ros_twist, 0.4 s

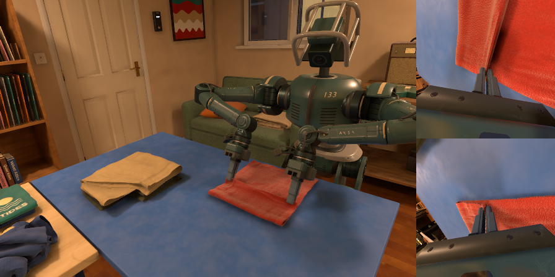R 473 -150 809, 51 -1 -86, -86 0 -51, 4. L 472 87 809, 51 0 -86, -86 1 -51, 5. Base. Camera 1146 369 1311, -68 -63 -37, -66 75 -6

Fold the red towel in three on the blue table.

right_twist: {linear: {x: 0.001, y: 0.001, z: -0.002}, angular: {x: 0.01, y: 0.62, z: 0.00}}
right_gripper: {position: 0.000}
left_twist: {linear: {x: 0.002, y: -0.001, z: -0.003}, angular: {x: 0.01, y: 0.61, z: 0.02}}
left_gripper: {position: 0.007}
cmd_vel: {linear: {x: 0.000, y: 0.000}, angular: {z: 0.000}}
